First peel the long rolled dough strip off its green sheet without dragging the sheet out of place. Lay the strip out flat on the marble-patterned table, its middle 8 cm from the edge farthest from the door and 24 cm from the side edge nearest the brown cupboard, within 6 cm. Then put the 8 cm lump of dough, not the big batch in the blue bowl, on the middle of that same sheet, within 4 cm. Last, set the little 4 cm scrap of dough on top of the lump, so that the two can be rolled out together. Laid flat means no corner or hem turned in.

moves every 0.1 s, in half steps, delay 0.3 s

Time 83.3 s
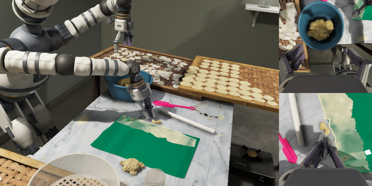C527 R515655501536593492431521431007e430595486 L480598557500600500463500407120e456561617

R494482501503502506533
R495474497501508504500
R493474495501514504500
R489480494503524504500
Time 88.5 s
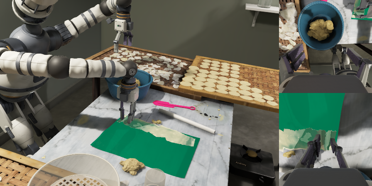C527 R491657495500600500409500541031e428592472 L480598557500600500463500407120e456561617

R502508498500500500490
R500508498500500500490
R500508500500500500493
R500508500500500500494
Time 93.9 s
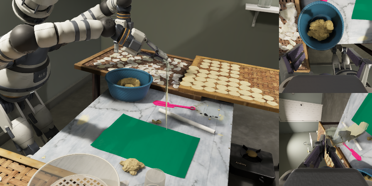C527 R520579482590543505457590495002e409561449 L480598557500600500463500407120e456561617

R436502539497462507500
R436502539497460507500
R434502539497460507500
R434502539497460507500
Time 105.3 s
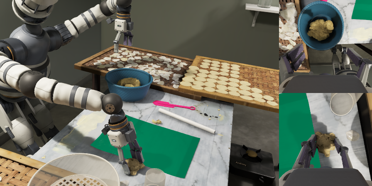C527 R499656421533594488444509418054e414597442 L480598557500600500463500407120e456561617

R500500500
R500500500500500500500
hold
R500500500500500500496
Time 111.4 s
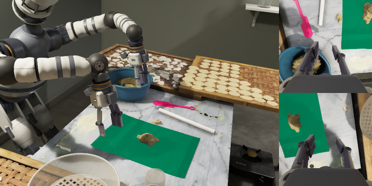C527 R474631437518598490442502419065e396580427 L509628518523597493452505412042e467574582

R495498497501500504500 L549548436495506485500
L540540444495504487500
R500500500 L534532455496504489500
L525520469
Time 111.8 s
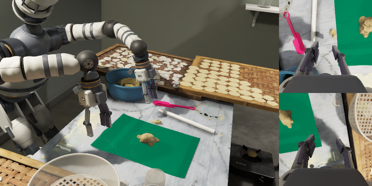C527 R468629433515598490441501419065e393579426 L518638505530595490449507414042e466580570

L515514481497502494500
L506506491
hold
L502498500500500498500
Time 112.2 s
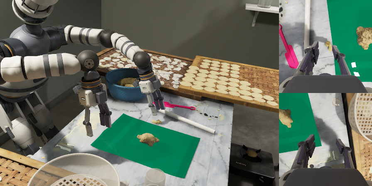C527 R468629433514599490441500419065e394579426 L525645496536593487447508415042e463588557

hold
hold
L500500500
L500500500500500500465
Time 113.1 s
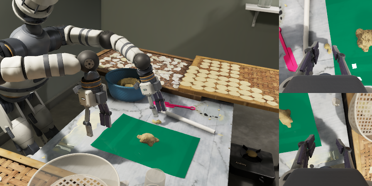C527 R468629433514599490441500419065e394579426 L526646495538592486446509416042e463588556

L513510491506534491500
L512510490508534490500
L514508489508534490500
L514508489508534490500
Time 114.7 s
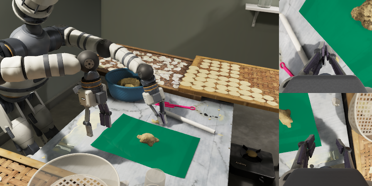C527 R468629433514599490441500419065e394579426 L530656491537590477411527463004e461597552

hold
hold
hold
hold
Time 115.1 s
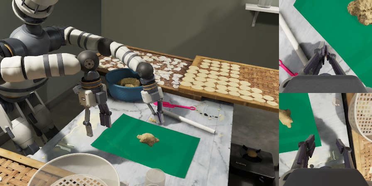C527 R468629433514599490441500419065e394579426 L528656493534592479410525463004e461596552

L494502503500500502500
L491502504503500506500
L484500511506500509500
L478502512506500511500
L477502517507500513500
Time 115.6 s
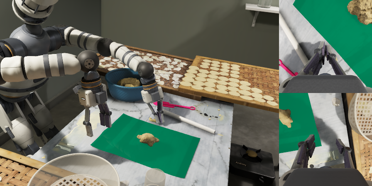C527 R468629433514599490441500419065e394579426 L527656493532592480410524464004e461596552

L477500517509500513500
L482496512506498511500
L489492506505496507500
L494482503503490506500
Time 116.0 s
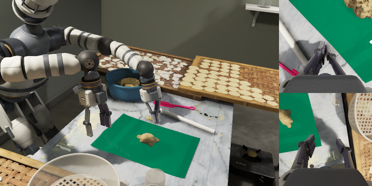C527 R468629433514599490441500419065e394579426 L523657495526595483408519464004e461595553

L496474503501482506540
L493476505499474506540
L489482508499468506540
L487488509499464506540
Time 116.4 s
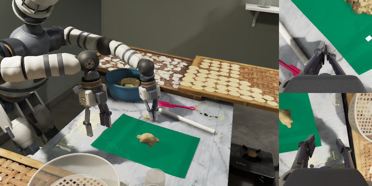C527 R468629433514599490441500419065e394579426 L521655497521597488409515462004e460595551

L485492509500464508540e501498508
L484494511500464508538
L484494511500462508500
L483494509500464508500
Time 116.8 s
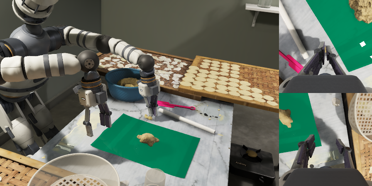C527 R468629433514599490441500419065e394579426 L519651498519598491419510443008e460592550

L485494509500468508500
L489496508501476506500
L493496505501482504500
hold
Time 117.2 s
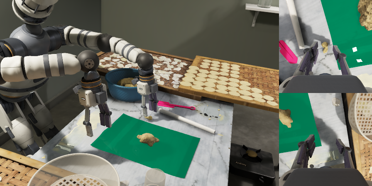C527 R468629433514599490441500419065e394579426 L516649500515599495436506423046e461591552

hold
hold
L502506500500502498493
L506512501500504498500
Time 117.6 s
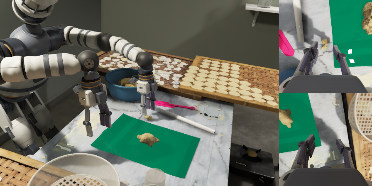C527 R468629433514599490441500419065e394579426 L514648502512599497447504415046e461590552

L510520500500504498500
L510526498499504496500
L506528499
L502526502500502498500
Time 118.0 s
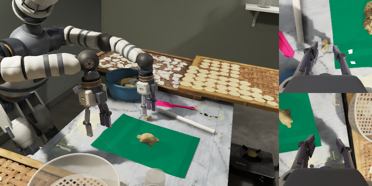C527 R468629433514599490441500419065e394579426 L515650502513599497446505416042e461591553

L502518502
L502510500500500500491
L500504498
L500502500500500500486
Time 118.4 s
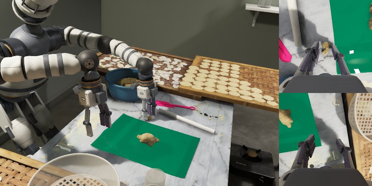C527 R468629433514599490441500419065e394579426 L516656502515599497444505417039e461594552

hold
L500500500500500500480
hold
L500500500500498500494
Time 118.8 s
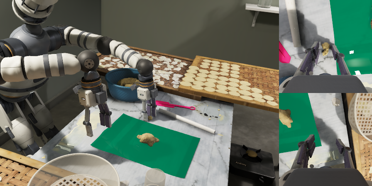C527 R468629433514599490441500419065e394579426 L516656502515599497444505417038e461594552

hold
hold
hold
hold
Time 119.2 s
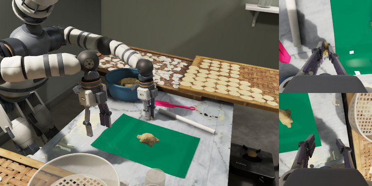C527 R468629433514599490441500419065e394579426 L516656502515599497445505417014e461595552

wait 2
L500496500
L500488498
L499474496
L497462494
L497464494
L497474496
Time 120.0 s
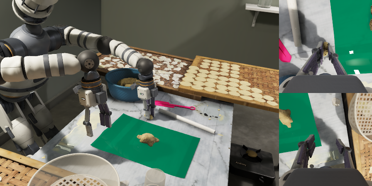C527 R468629433514599490441500419065e394579426 L516655501515599497445505417013e461594552

L498486498
L500494500
hold
hold
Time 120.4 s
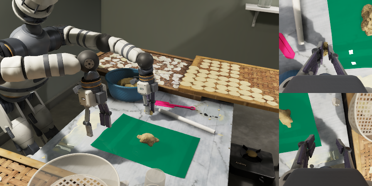C527 R468629433514599490441500419065e394579426 L516648500515599497445505417013e460591551

hold
L500494492497502496500
L500486478495506493500
L500478455489510486500
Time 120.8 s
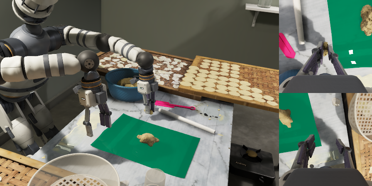C527 R468629433514599490441500419065e394579426 L516648500515599497445505417013e460590550

L497478433484514481500e501490508
L494482416479516475500e502496500
L492488404479518475500
L491492398477518474500
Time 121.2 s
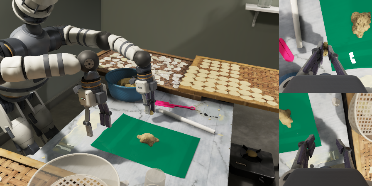C527 R468629433514599490441500419065e394579426 L515645494521597490441505419013e460588551

L491500400479518475500
L494506416482514479500
L496516434487510486500
L498524460492506491500
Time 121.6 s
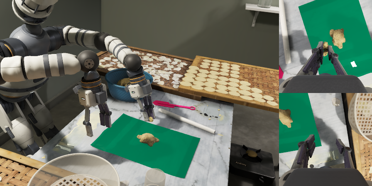C527 R468629433514599490441500419065e394579426 L513643472537588471431505427013e457589546

L500528480
L500524492
L502520498
L502514500
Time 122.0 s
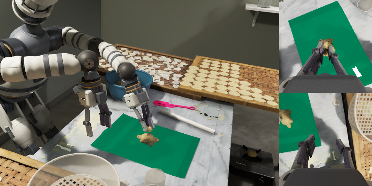C527 R468629433514599490441500419065e394579426 L513646463541584464428505430013e452593540

L500510500500500500505
hold
L500500500500500500511
L500498500
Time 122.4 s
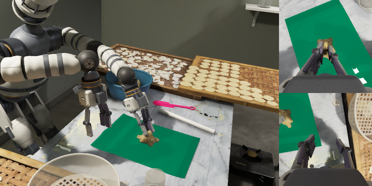C527 R468629433514599490441500419065e394579426 L513650462541584464428505431013e451596538

L500496500500500500518
L500496500
L500496500500500500507
hold
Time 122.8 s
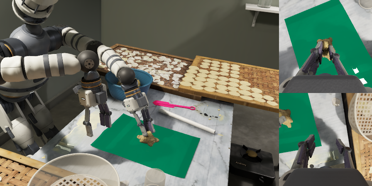C527 R468629433514599490441500419065e394579426 L513650462541584464428505431028e451596538

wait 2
L502500502
L505502503
L510502508
L510502510
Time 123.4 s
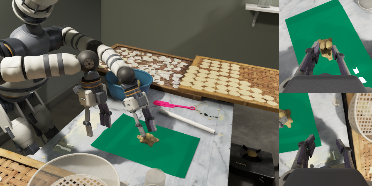C527 R468629433514599490441500419065e394579426 L513649462541584464428505431038e451596538

hold
L500498502500498500500
L497496496
L495496495
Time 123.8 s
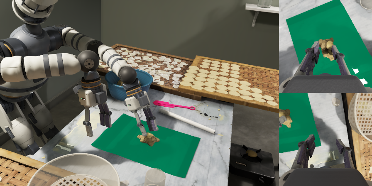C527 R468629433514599490441500419065e394579426 L514650463541584464428505431038e451596539

hold
L498500498
hold
hold
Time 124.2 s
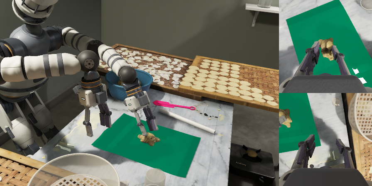C527 R468629433514599490441500419065e394579426 L514649463541584464429505430038e451596539

hold
L498496500
L496492501
L494486503
L492476510
L485464519501500504532e530466539
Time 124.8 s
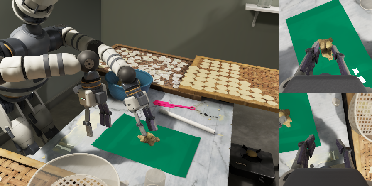C527 R468629433514599490441500419065e394579426 L513649463541584464429505430038e451595539

L480452534503500507500e532456551
L474446548506500511500e530450561
L469442561509498513500e527446566
L464440568509498517500
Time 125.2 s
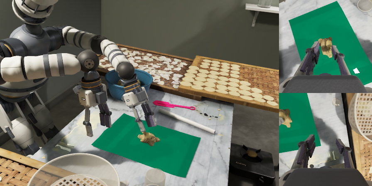C527 R468629433514599490441500419065e394579426 L511644465541584465429505430038e456590545

L464442568509498517500
L469448563509498517500
L476460547507498513500
L485476529504498509500
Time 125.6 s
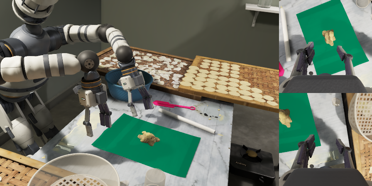C527 R468629433514599490441500419065e394579426 L505632477535589469430503429070e462579558

L492490514
hold
hold
hold
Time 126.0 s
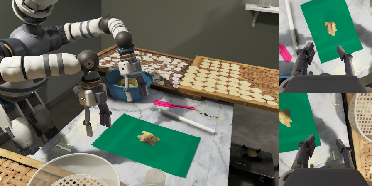C527 R468629433514599490441500419065e394579426 L500624487528592473431500428070e463572567

hold
hold
hold
hold
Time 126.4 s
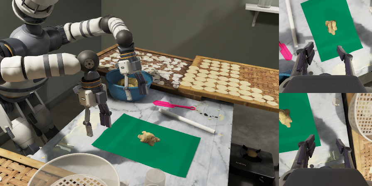C527 R468629433514599490441500419065e394579426 L500623487527593473431500428070e463572567

hold
hold
hold
hold
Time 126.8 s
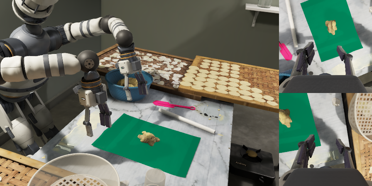C527 R468629433514599490441500419065e394579426 L500623487527593474431500428070e463572567

hold
hold
hold
hold
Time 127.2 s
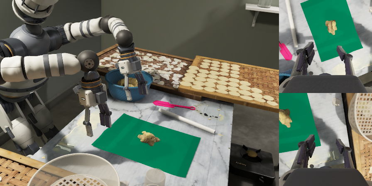C527 R468629433514599490441500419065e394579426 L500623487527593474431500428070e463572567

done
